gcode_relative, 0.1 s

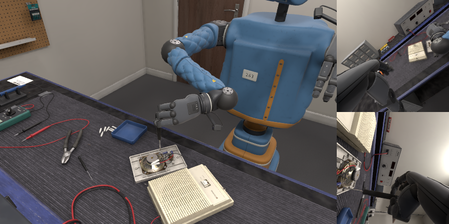R 652 -186 150, 22 -91 -34, 94 11 32, 0, tips 17 34 108, 25 55 109, 6 45 64, -14 43 56. L 439 202 280, 0 0 -100, -100 0 0, 96, tips 17 13 122, 29 -106 123, 6 -107 125, -18 -107 121. Camera 1105 159 548, -69 -46 -55, -55 83 0

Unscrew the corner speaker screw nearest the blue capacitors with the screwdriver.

T1 G91 G1 X-0.6 Y0.2 Z-1.1 A0.2 B0.1 C-1.3 S0.0
T1 M100 (thumb) 0.0 -2.0 1.0
T1 M100 (index) 0.0 1.0 1.0
